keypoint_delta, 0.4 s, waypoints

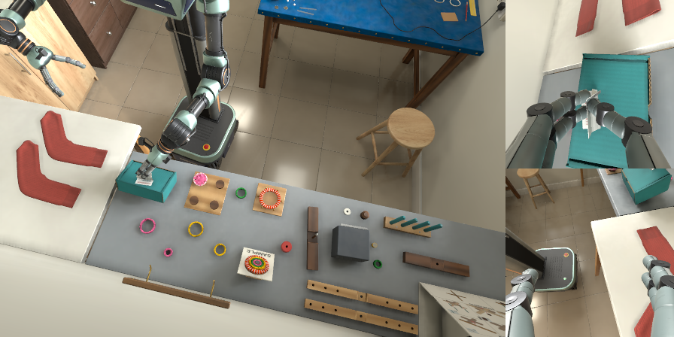R -692 949 764, 62 74 -25, -37 0 -93, 126, tips 0 -75 146, 12 74 147, -12 74 146. L -371 1006 391, -64 68 -35, 14 56 82, 0, tips 0 5 145, 12 -7 146, -12 -6 147. Base. Camera 1131, 3 92 38, 100 -3 0

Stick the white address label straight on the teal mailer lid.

R500500500t500500500i500500500m500500500 L500491498498494494498493494t500494497i500505497m500504498 B500500500
